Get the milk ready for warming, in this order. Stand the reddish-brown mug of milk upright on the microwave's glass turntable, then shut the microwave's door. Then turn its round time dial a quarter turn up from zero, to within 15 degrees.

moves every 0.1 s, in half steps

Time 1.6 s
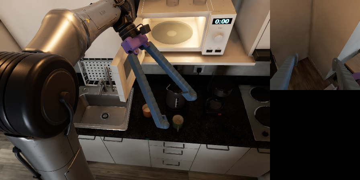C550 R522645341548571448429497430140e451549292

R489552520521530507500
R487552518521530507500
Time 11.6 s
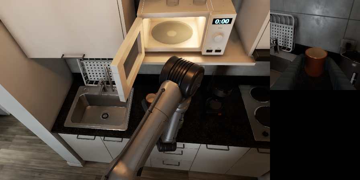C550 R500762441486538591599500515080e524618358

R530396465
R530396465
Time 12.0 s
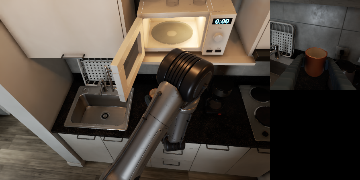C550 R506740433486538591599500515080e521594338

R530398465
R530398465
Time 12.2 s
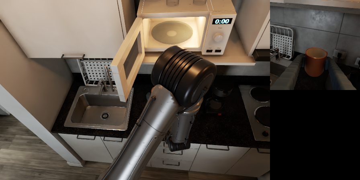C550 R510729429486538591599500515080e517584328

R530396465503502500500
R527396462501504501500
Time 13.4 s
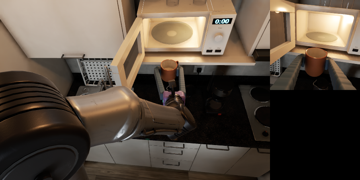C550 R522667417506538592600500494080e459547274

R511410540501514499500
R511422540503512500500
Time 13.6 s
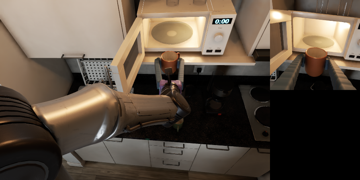C550 R523655423512539591599500487080e451547269

R509438537506510500500
R507454530506506500500
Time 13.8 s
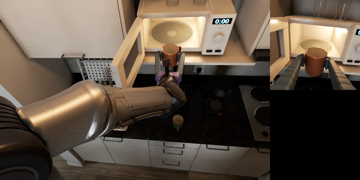C550 R524650426515538591599500484080e448546267

R504468518503504500500
R504482507
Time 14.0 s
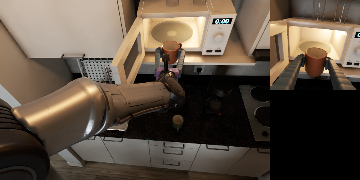C550 R525646429517538591598500482080e448546266

hold
R499496499
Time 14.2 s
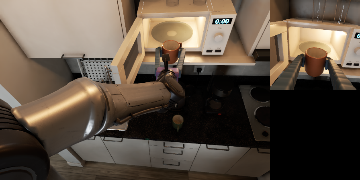C550 R525646429517537591598500482080e448546266

hold
hold
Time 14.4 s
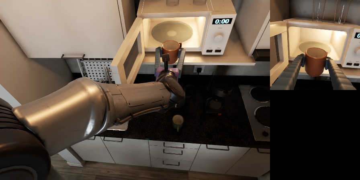C550 R525646429517537591598500482080e448546266

hold
R503496511
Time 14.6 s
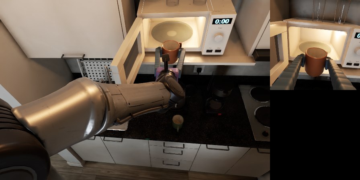C550 R525646429517537591598500482080e448546266

R504496530
R509498551
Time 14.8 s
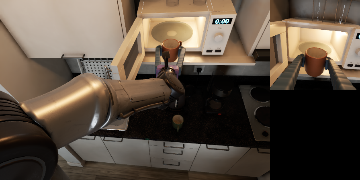C550 R526646434517538591598500482080e449546268

R510498564
R513498575
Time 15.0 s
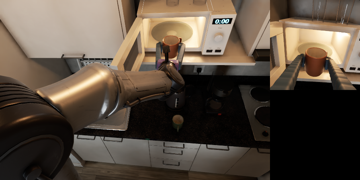C550 R527647441517538591598500482080e453547273

R516498583
R515498590
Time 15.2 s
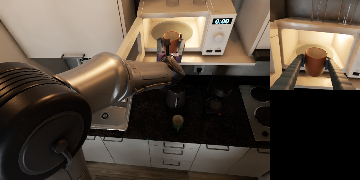C550 R529647451517538591598500482080e457548280

R516496592
R515494590
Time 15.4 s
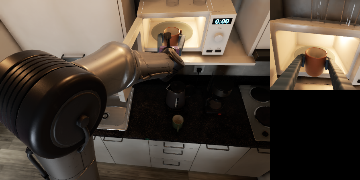C550 R530647459516538591598500482080e461549288

R516494589
R516494589
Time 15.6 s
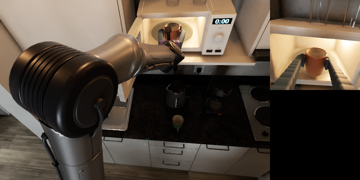C550 R532647469516538591598500482080e465551295

R516494589
R515492585
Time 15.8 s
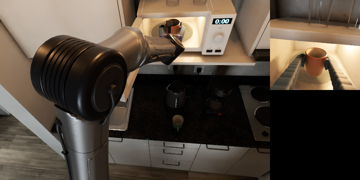C550 R534648482516539591598501482080e468554303

R513492578
R512494565
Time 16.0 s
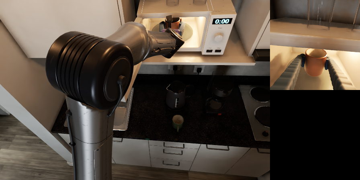C550 R535648491516538591598500482080e471557310

R510498549
R506502531
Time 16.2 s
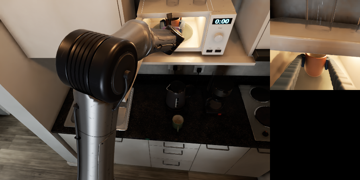C550 R536649496516538591598500482080e473559315

R503508517
R503514506501500499500
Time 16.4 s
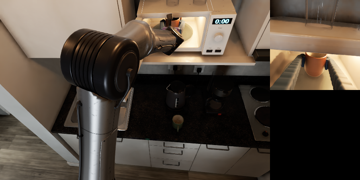C550 R536650498516537591598501482080e474560317

R501516499
R500508497
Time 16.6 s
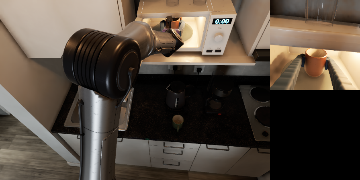C550 R537651498517536592598500482080e474561318

hold
hold
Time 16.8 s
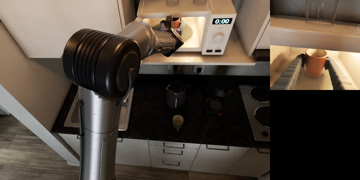C550 R537651498517536592598500482080e474561318

R500508497499500501532
hold
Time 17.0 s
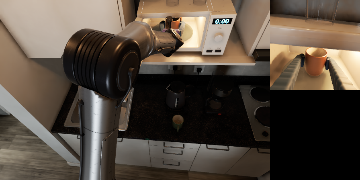C550 R537652498516537591598500482096e475561318

hold
hold
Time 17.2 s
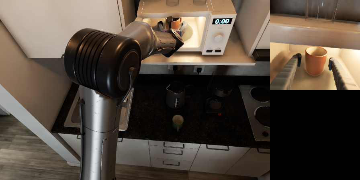C550 R537653498516537591598500482112e475561319

R497494486
R494494472
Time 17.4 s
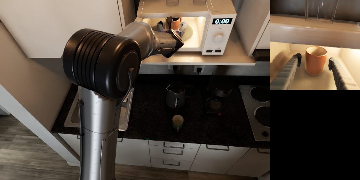C550 R536652497516537591598500482112e474561318

R491492449
R487490428
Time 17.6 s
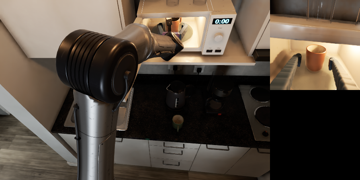C550 R535652490517537592598500482112e473559314

R483488412
R481490400
